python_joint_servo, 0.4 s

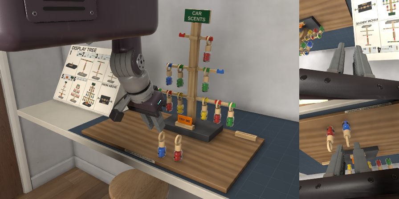R joints -42 55 54 87 28 -43 16, 340 -30 127, 50 2 -87, -3 100 0, 21. L joints 39 43 11 105 -105 -29 43, 459 379 328, 44 -24 -87, 48 88 0, 21. Torso joints 981. Base. Camera -196 -438 432, 74 59 -32, 62 -78 -1
right.servo_j([-0.738, 0.956, 0.949, 1.516, 0.485, -0.755, 0.273])
right.gripper.move(0.021)
left.servo_j([0.681, 0.753, 0.199, 1.831, -1.837, -0.502, 0.747])
left.gripper.move(0.021)
torso.move(0.981)
base.move(0.000, 0.000, 0.000)

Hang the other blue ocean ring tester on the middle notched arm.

right.servo_j([-0.734, 0.956, 0.951, 1.517, 0.480, -0.757, 0.273])
left.servo_j([0.676, 0.747, 0.201, 1.836, -1.829, -0.499, 0.744])
